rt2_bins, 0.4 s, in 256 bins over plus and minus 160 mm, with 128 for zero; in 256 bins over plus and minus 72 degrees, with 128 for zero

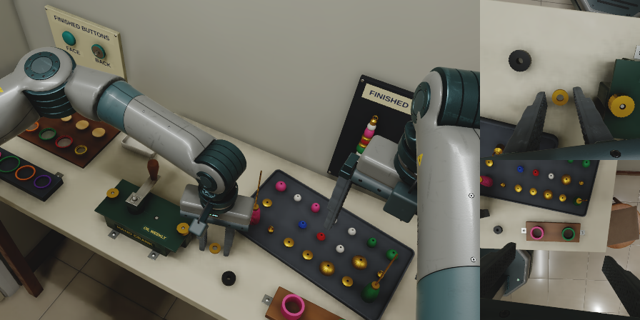R 523 -474 292, 0 0 -100, 0 -100 0, 128. L 522 -207 12, 0 0 -100, -36 93 0, 40. Camera 136 -456 822, 57 32 -76, 55 -83 7

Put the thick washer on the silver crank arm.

0 128 128 128 128 128 128 0 128 128 128 128 128 128 255
